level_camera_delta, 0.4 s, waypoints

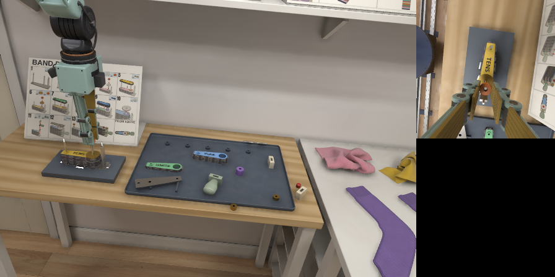R -330 512 823, 0 100 0, 7 0 100, 24. Base. Camera 644, 4 52 86, 100 -8 0

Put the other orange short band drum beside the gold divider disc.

R500504500500500500492 B500500500
